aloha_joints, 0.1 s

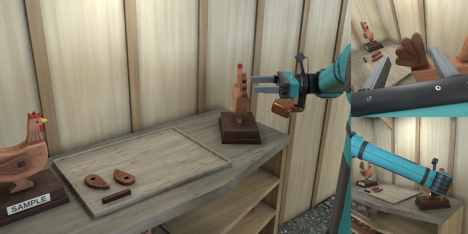R joints 28 -7 120 85 98 62, 573 -27 204, 32 95 -2, 94 -32 7, 73. Camera -454 515 565, 89 -24 -38, -26 -96 -1
[0.496, -0.116, 2.094, 1.488, 1.716, 1.088, 0.66]

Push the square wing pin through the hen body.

[0.536, -0.109, 2.086, 1.471, 1.755, 1.085, 0.66]
